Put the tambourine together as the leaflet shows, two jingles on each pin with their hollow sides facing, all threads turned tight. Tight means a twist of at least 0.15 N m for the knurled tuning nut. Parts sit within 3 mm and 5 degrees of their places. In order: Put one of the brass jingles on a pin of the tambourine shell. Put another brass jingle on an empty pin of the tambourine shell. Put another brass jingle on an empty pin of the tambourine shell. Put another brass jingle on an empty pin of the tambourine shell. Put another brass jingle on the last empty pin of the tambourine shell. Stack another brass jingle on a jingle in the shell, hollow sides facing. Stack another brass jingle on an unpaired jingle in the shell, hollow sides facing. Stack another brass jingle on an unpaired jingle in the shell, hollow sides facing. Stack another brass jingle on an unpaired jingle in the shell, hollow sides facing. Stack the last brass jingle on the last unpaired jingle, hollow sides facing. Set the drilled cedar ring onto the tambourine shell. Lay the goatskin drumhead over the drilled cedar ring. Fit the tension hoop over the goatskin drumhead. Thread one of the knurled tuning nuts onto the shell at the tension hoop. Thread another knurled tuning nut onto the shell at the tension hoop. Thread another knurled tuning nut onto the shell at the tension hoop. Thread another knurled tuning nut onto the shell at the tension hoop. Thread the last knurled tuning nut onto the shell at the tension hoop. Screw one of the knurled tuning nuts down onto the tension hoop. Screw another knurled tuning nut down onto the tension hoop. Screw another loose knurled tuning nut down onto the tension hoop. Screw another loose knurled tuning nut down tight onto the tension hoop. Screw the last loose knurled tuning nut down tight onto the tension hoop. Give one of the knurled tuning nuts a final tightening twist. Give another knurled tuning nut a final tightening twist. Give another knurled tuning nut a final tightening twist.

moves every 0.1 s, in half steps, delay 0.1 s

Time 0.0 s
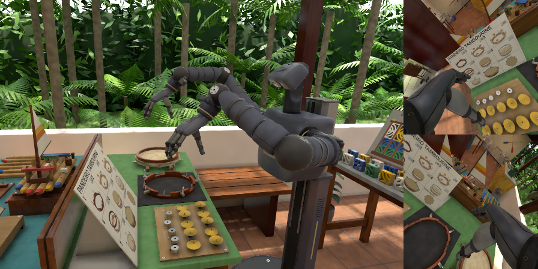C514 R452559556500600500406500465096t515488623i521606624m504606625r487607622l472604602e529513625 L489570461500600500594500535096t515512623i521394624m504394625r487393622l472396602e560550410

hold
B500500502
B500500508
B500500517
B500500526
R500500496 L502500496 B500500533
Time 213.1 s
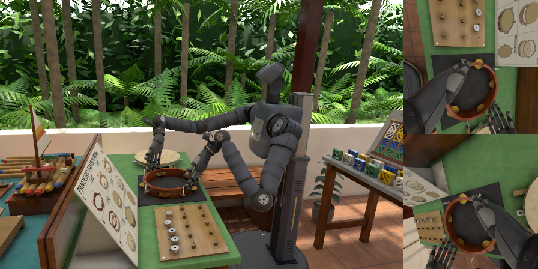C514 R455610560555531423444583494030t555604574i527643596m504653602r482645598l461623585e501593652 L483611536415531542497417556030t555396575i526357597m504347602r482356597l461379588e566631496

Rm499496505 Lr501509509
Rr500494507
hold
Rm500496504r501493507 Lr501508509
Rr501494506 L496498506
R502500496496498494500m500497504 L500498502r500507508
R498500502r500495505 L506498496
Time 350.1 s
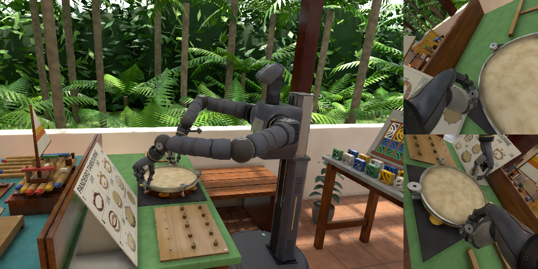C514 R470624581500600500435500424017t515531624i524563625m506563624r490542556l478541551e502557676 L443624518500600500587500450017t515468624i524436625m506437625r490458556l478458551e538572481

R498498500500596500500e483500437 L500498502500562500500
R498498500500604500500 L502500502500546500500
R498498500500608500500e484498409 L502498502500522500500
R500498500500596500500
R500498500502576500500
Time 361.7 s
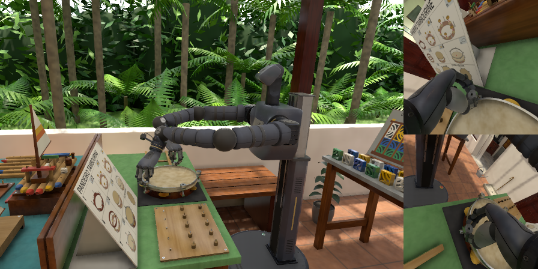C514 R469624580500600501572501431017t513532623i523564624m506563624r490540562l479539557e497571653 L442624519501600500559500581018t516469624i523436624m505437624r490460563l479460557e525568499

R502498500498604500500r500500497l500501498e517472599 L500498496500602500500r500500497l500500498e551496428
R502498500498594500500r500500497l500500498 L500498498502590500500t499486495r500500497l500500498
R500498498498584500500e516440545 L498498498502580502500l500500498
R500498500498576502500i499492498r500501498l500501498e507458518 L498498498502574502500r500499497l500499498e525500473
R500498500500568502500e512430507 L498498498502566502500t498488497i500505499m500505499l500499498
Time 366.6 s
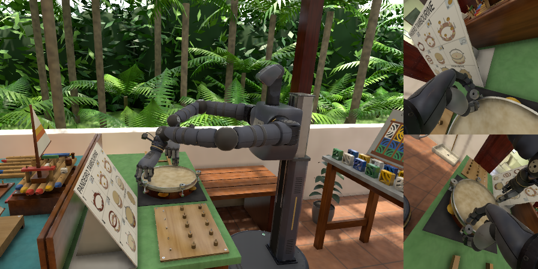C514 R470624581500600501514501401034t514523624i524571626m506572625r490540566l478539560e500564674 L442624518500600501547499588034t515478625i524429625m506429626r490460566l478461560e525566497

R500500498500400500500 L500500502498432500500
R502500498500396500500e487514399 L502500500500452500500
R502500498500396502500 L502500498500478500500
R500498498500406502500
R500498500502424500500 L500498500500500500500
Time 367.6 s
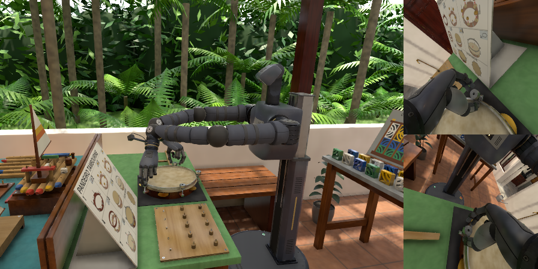C514 R470624580500600500598500483034t514523624i524571626m506572625r490540566l478539560e497570637 L442624518500600500504500600034t515478625i524429625m506429626r490460566l478461560e518569514

hold
hold
R500500500 L498500498
hold
R498502500
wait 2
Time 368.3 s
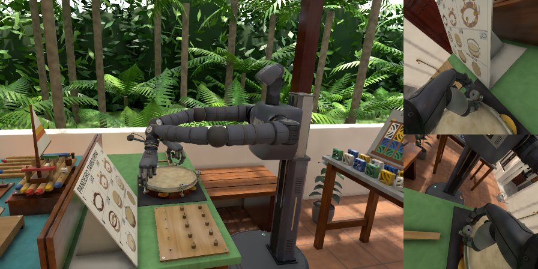C514 R470624580500600500598500483034t514523624i524571626m506572625r490540566l478539560e497570637 L442624518500600500504500600034t515478625i524429625m506429626r490460566l478461560e518569514

Rt501503501i499495500m500496500 L498500500t500496500i500503500m500504500
R498498500t501511501i499488500m500488500 L496500500500502500500t500488500i500512500m500511500
R498498500500512500500t501504499i500497499m500498499 L498500500500512500500t500495499i500502500m500502499r500500499
R498498500500526500500t501510497i500493498m500495498r500500498l501501498 L500500500500524500500t500498500i500502500m500503500r500499500
R500500500500544500500t500504499i500496499m500497499r500500501l501500500 L500498498500544500500t500497499i500503499m500502499
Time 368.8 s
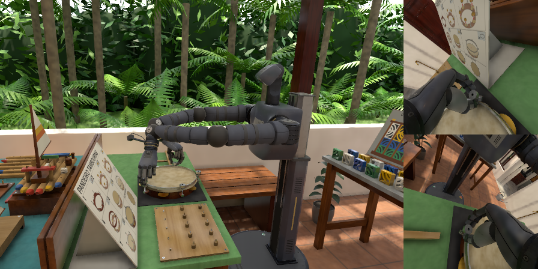C514 R469624580500600500598500479020t515529625i524564626m506565625r490540566l478539560e497570637 L442624518500600500508500600020t515471625i524436626m506436625r490460566l478461560e519569513

R500500500500562500500t500509498i499493499m500494499r500500499l500500499 L500498498500564500500t501490498i499507499m500506499r500500499l501499499
R500500500500584500500t501514496i498492498m500493498r500500497l500500497e500498596 L502498500500582500500t501484495i499509498m500508497r500500497l501500497e538480420
R500500500500598502500t502517495i498491497m499492497r500500497l501500497 L502500500500594500500t501482495i499508498m500508497l501500497
R500500500500604500500t502517495i498490497r500500497l501501497e515482611 L500500500502602500500t500483495r500500497
R500500500498604500500r500500497l501501498 L500500498502602500500r500500497l501500497e549500428
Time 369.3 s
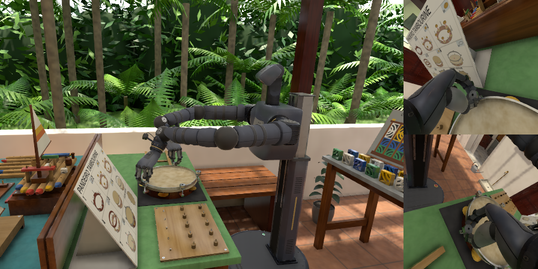C514 R469624580500600501565501424016t515531624i524562625m506563625r490540563l479539557e497570659 L442624518500600499566500575016t516469624i524438625m506438625r490459564l479461557e527566495

R500498500498594500500l500500498 L500500498502590500500
R498500498498582500500t502514496i499492498m500494498r500500497l500500498e516448545 L500500498500580500500r500500497l500500498
R498500498498576500500t503515496l500500498e507466518 L500500500500574502500i498508497r500500497l500500498e525502473
R498498500500568500500t502514496r500501497l500501498e512432507 L500500498502566502500
R500500500498562500500t502514496m501495498l500501498 L498500500502558500500m500508497r499499498l500499498
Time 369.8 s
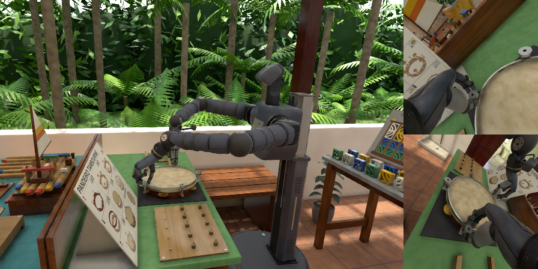C514 R469624580500600501486501401016t515531624i524562626m506562625r490540559l479540553e501560675 L442624518500600499600500502016t516469624i524438625m506438625r491460559l479461554e537566481

R500500500500560500500t502512497i498493498m501496499 L500500500502556500500
R502500500500562498500r499501499l500501499e503476488 L500500500500560500500
R500500500500566498500t503514496i498492497m500494498e494520498 L500500500500564500500t499484495r500499499l500499499
R500500500500568500500t504515495i498491497m500493497r499502499e488546497 L500498500500566500500
R498500500500578500500t504516495m499492497e483546475 L500498500500564500500
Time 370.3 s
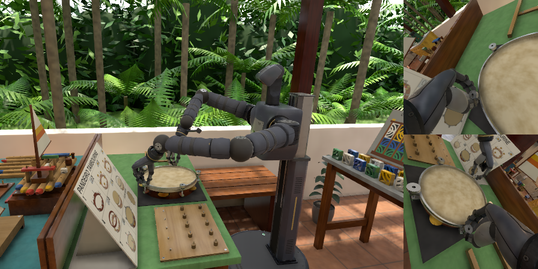C514 R469624580501600500434501425016t514532624i524562626m506563625r490541556l478542551e502549673 L442624518500600500586500448016t516469624i524438625m506438625r490459557l479460552e537572481

R498500500500594500500i498490497 L500500500500560500500r500499499l500499500
R500500500500604500500t503517495e482506421 L500500500500544500500
R500500500502608500500 L500498500500522500500
R500500500502596500500e490500413
R500500500502576500500
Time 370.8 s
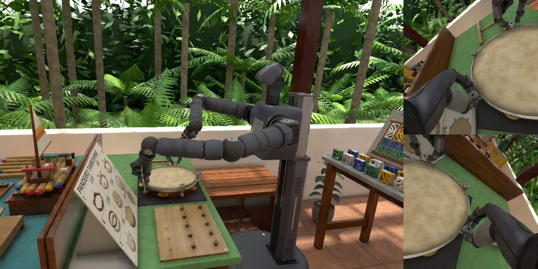C514 R469624580501600499400501502015t515531624i525562626m505562625r490543556l478542551e498555659 L442624518501600501555500417016t516469624i524439625m506438625r490458556l478458551e530575490

R500498500500550500500
R500500502500522500500t503511497i498493498m501497499
R500500502
hold
Rt503513496i498492497m500495498
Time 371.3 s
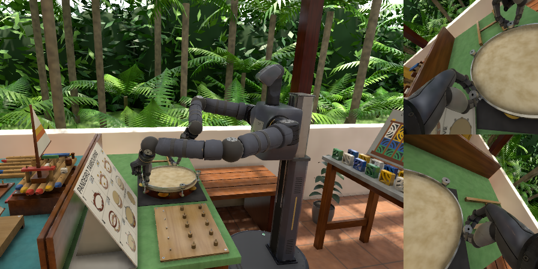C514 R469624580500600500408500540016t515531625i524562626m506562625r490543556l478542551e497556649 L442624518501600501555500417016t516469624i524438625m506438625r490458556l478458551e530575490

Rt503515495i498491497 Lt499492498i499504499m500504499
Rt502513496i498492497m500496498 L500500500500496502500t500499500i500501500m500501500
Rt502511497i498493498 L500500500500488502500t500501500i500499500m500499500
Rt503513496 L500500500500476500500t500502500i500497500m500497500
L500500500500458498500t500503500i500496500m500496500
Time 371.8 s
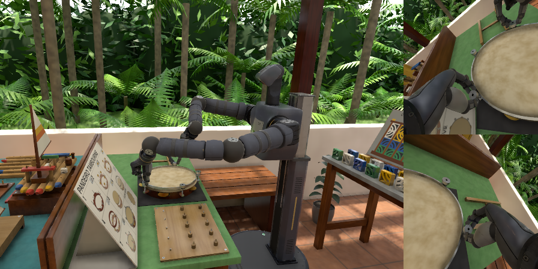C514 R469624580500600500408500540016t515531624i524562626m506562625r490543556l478542551e497556649 L442624518500600501558501419019t516471625i524438625m506437626r490458556l478458551e532575488

L500500500500440500500t500507500i500493500m500493500r500501502l500501501
L500500500498428500500m500494500r500503503l500500503
L502500502500424500500t500503500r500501506l500501504
L500498502502424500500r500501504l501503504
L500498502502422500500i500499500l501502505
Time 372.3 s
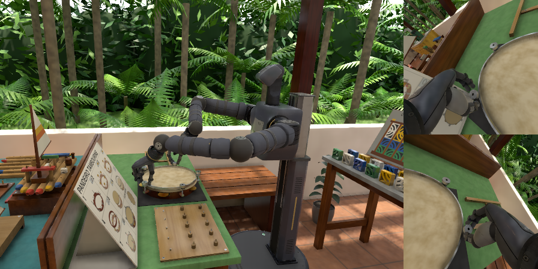C514 R469624580500600500408500540016t516531624i524562626m506563625r490543556l478542551e497556649 L442624518500600500593500462033t515478625i524430625m506429625r490460560l478459554e538570480

Ri498492497 L500500502500420500500r500500502
L500500502500416500500r500500502
L498500500500408500500r500500502l500500501
Rt502512497 L498498500500404500500r500500502l500500501
L500500500498400500500r500500502
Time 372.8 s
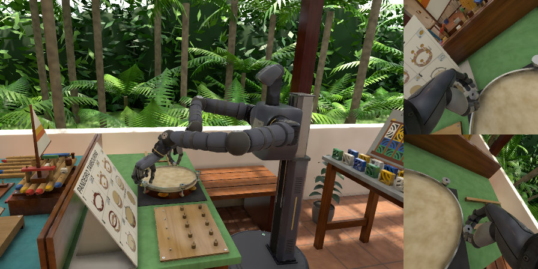C514 R469624580500600500408500540016t516531624i524562625m506563625r490543556l478542551e497556649 L442624518500600501589500546034t515478625i524429625m506429625r490460564l478461559e531566488

L500500502500400498500e448500582
L500500502500400498500
L500498502498408498500
L502502502500426498500
L502502502500450500500
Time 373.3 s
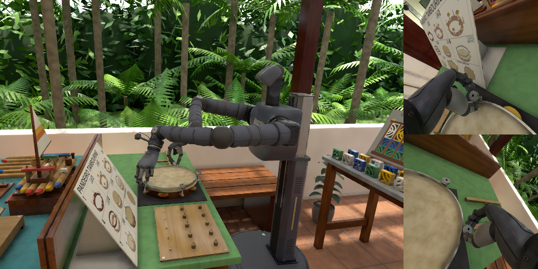C514 R469624580500600500408500540016t516531624i524562625m506562625r490543556l478542551e497556649 L441623518500600500527500596034t515478625i524429625m506429625r490460566l478461560e521567507

Rt502514496 L502502500500476500500
Ri498491498
Rt502513496i498492498 L502500500
hold
hold
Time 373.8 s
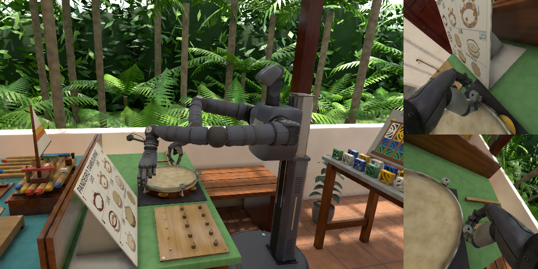C514 R469624580500600500408500540016t516531624i524562626m506562625r490543556l478542551e497556649 L442624518499600500504500600034t515478625i524429625m506429625r490460566l478461560e518569514

hold
Lt500495500i500503500m500504500
Lt500488500i500512500m500512500
Lt500495499i499502500m500502499
Lt500498500i499502500m500502500
Lt500498499i500502499m500501499
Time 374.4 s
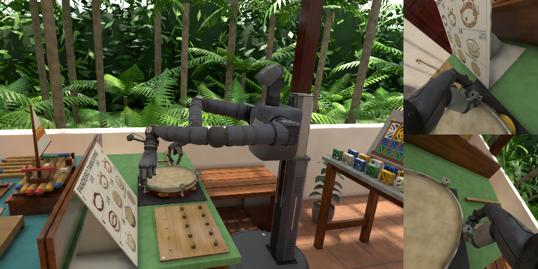C514 R469624580500600500408500540016t516531624i524562626m506562625r490543556l478542551e497556649 L442624518500600500504500600022t515472625i523434626m506435625r490460566l478461560e518569514

Rt502515495i498491496m500495498 Lt500491498i500507499m500506499r500500499l501500499
Rt502513496i499492497m500496499 Lt501484496i499508498m500508498r500500497l501500497
Lt502481494i499509497m500508497
Lr500500497l501500497
L500498500500510500500r500500497
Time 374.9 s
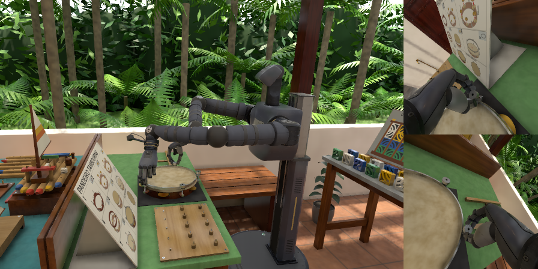C514 R469624580500600500408500540016t516531624i524562625m506562625r490543556l478542551e497556649 L442624518500600500504500600016t515469624i524438625m506438625r490460563l479461557e518569514

L500498500500524500500i498508498r500500497l500500498
L500498500500542500500r500500497l500500498e518488449
Ri498492498 L500498498500562500500
L500498498500580500500r500499497l500499498
Re500502500 L500498498500594500500e546488414
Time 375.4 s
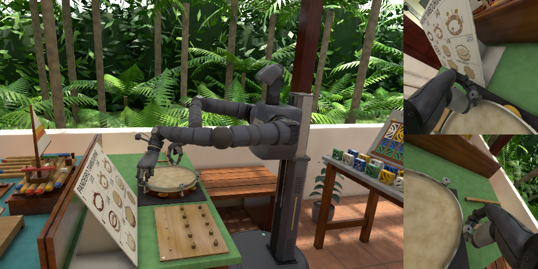C514 R469624580500600500408500540016t516531624i524562625m506562625r490543556l478542551e497555649 L442624518500600500542500591016t516469624i524437625m506438625r490460559l479461554e522567504

L500500500500602500500
L500498500502604500500t500483494r499499499l500499499
Re500500498 L500498500502602500500e547504440
L500500500502598500500
L500498500500590500500t500483495i499509497r500498499l500499499e525504471
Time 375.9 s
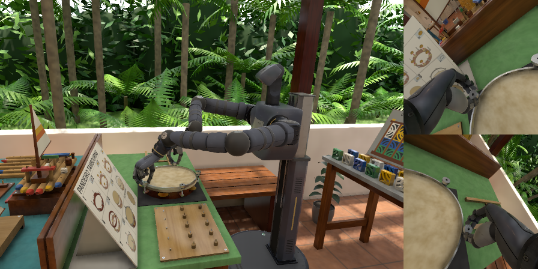C514 R469624580500600500408500540016t516531624i524562626m506563625r490543556l478542551e497556649 L442624518501600500598499520016t516469624i524437625m506438625r490459557l478459552e535567484

L500498500502580502500
L500498500502576500500
L500498502500576500500
L500498502500576500500
L500498502502572500500
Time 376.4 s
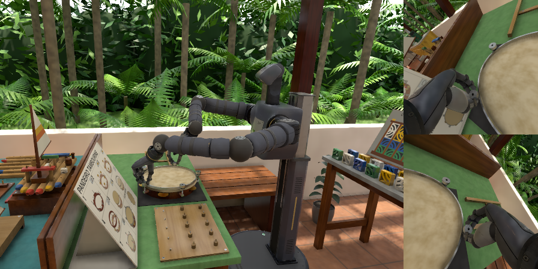C514 R469624580500600500408500540016t516531624i524562626m506563625r490543556l478542551e497555649 L442624518500600500585499448016t516469624i525437625m506438625r490457556l478458551e537571481

L500498502502566500500
L502498502500552502500
L502498502500526502500
hold
hold
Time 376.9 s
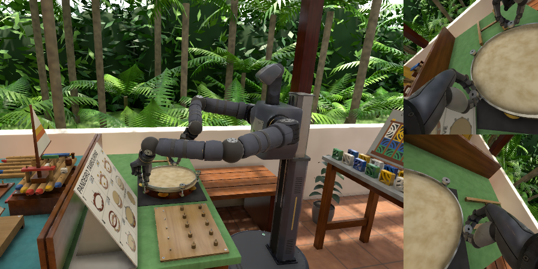C514 R469624580500600500408500540016t516531624i524562626m506563625r490543556l478542551e497555649 L442624518500600501555501417016t516469624i524437625m506438625r490457556l478458551e531576490

L500498502498498500500t500486496i498508498m500506498
L500498502498494500500t500494498i499503499m500503499
L502498502500482500500t500501500i500499500m500499500
L502498500500468500500t500501500i500498500m500498500
L502498500500448500500t501502500i500497500m500497500
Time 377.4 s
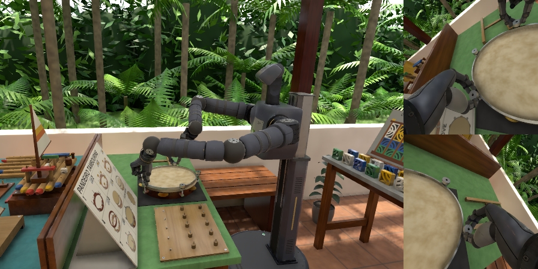C514 R469624580500600500408500540016t516531624i524562626m506563625r490543556l478542551e497555649 L442624518500600500563500422019t515471625i524436625m506437625r490457556l478458551e532576488

L500500500500432500500t501503500i500496500m500496500
L500500500500424500500t501507500i500494500m500493500r500501504l501502502e521468471
L500500500500424500500t500505500i500495500l500501503
L500498500500422500500r500503504l500502506
L500498502500420500500r500501505l500501504e492486506
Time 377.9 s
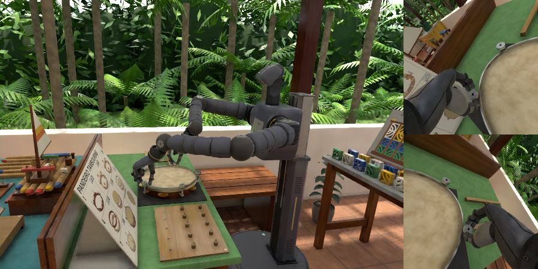C514 R469624580500600500408500540016t516531624i524562626m506563625r490543556l478542551e497556649 L442624518500600500599500483033t516478625i524429625m506429625r490459560l478460554e538568480

L500498502500416500500t499500500r500501505
L500500502500410500500r500500504l501500502
L498500500500404500500e462486548
L500500500500400500500l500500502
L500498500500400500500r500500501
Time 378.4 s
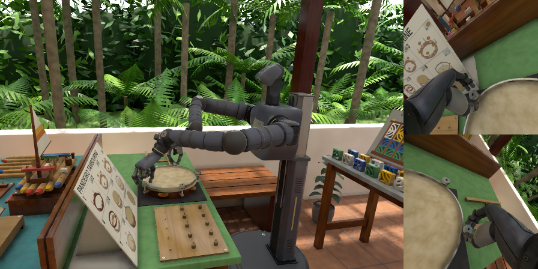C514 R469624580500600500408500540016t516531624i524562626m506563625r490543556l478542551e497556649 L442624518500600501583500556034t515478625i524429625m506429625r490460565l479461558e532567487

L500500500500400500500l500500501
Rt502512497i498491497 L500500500500404498500
L502500502500418498500e458506590
L502502504500438498500
L502500502498466498500
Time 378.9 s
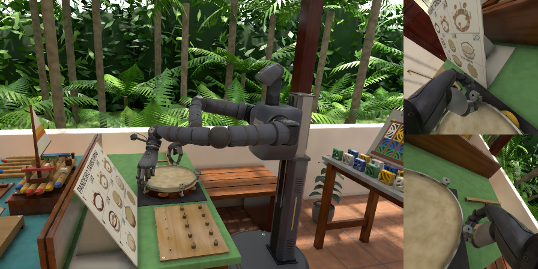C514 R469624580500600500408500540016t516531624i524562626m506562625r490543556l478542551e497556649 L441623518499600500509500600034t515478625i524429625m506429625r490460566l478461559e519568512

hold
Rt502513496m500495498 L502500498500498500500
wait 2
Rt502512497m500496498
hold
Lt500491500i499508500m500508500
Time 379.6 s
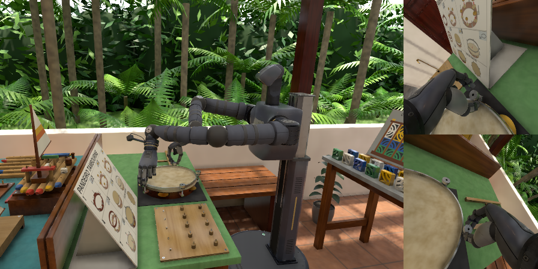C514 R469624580500600500408500540016t516531624i524562626m506562625r490543556l478542551e497556649 L442624518500600500504500600034t515478625i524429625m506429625r490460566l478461559e518569515

Lt500488500i499512500m500512500
Lt500496499i500501500m500501500
L500498500t501493498i500501499m500501499r500500498l501500499
Rt502513496m500495498 Lt502486496i499504498m499503498r500500497l501500497
Rt502514496i498490497 Lt502483495i499507498m499506497r500500497
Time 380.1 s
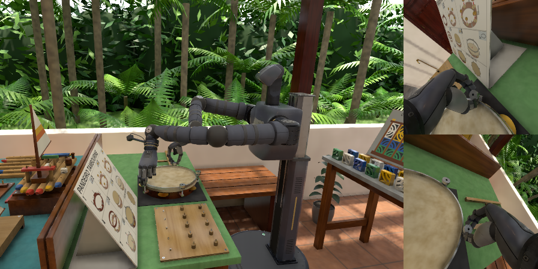C514 R469624580500600500408500540016t516531624i524562626m506562625r490543556l478542551e497556649 L442624518500600500504500600020t515470624i524436625m506436625r490460565l479461559e518569515

Lr500500497l501500497
Rt502515495m500494498 L500498498t502484495i499508498m500505498r500500497
Rt502516495i497489496 L500498498500506500500r500500497l500500498
L500498498500518500500m500505499r500500497l500500498
Rt502517494 L500498498500534500500l500500498
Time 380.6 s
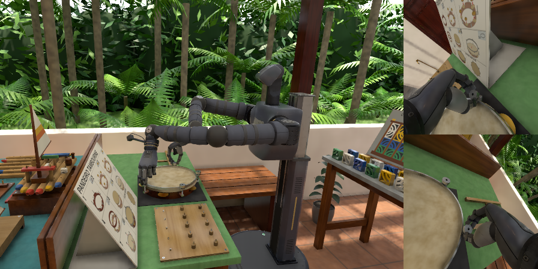C514 R469624580500600500408500540016t516531624i524562626m506562625r490543556l478542551e497556649 L442624518500600500506500600017t514469624i524437625m506438624r490460561l479460555e518569514

L500498498500554500500r500499497l500499498
L500498498500574500500e536484422
L500498498500590502500
L500498498502600500500i499507498r499499499l500499499
L500498498502604500500
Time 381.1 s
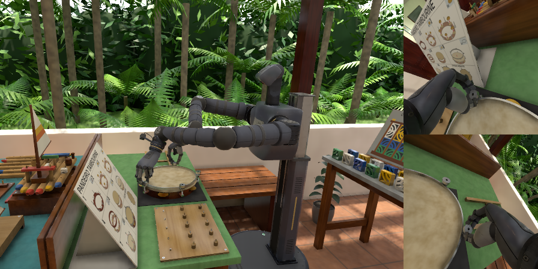C514 R469624580500600500408500540016t516532624i523562626m506562625r490543556l478542551e497556649 L442624518500600500558500581016t515469624i523437625m506438624r490459557l479460552e526566497

Re500500502 L500500500502604500500e549502434
Rt502511497i499491497m500496498 L500500500500602500500m500503499r500498499
L500498500500594502500e530502463
L500498500502584502500
Rt501512497 L500498500502578500500
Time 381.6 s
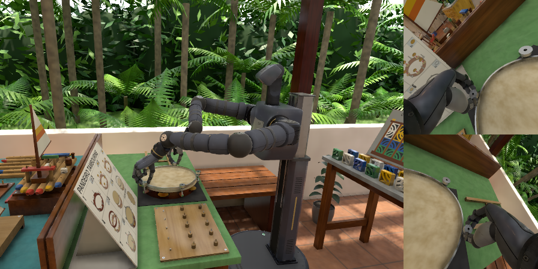C514 R469624580500600500408500540016t516531624i524562625m506562625r490543556l478542551e497556649 L442624518501600499600499501016t516469624i524436625m506438624r490457556l478459551e537567481

L500498500502576500500
L500500502502576502500
L500498502500576502500t500485495i499509497m500504498
L500498502500568500500
L500498502500558500500
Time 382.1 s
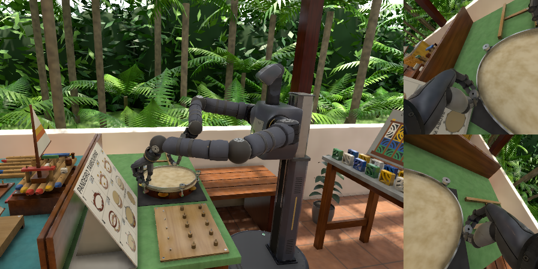C514 R469624580500600500408500540016t516531624i524562625m506562625r490543556l478542551e497555649 L442624518500600500576500435016t515468624i524436625m506438624r490457556l478459551e535574484

L502498502500536500500
L502498502500514500500
hold
hold
Rt501510497i498494498m500497499 Lt500488496i499507498m500504499
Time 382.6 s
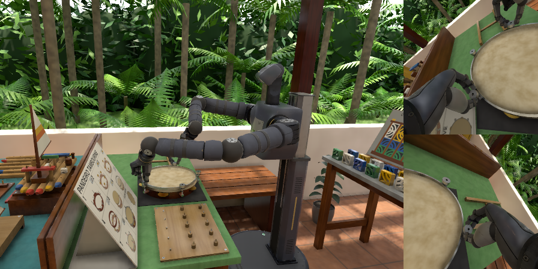C514 R469624580500600500408500540017t515531624i524562625m506563625r490543556l478542551e497555649 L442624518500600501555500417017t514469624i524436625m506438624r490457556l478459551e530576490

Rt501504499i499498499m500499499 Lt500495499i500502500m500501500
Rt500499500i500501500m500501500 Lt500501500i500499500m500499500
Rt500498500i500502500m500502500 Lt500502500i500498500m500498500
Rt500497500i500503500m500503500 Lt500502500i500497500m500497500
Rt500496500i500504500m500504500 Lt500503500i500496500m500496500
Rt500492500i500509500m500509500r500499502l500499501 Lt501508500i500493500m500493500r500500503l500501503
Rm500507500r500498506l501498505 Lm500493500r500500504
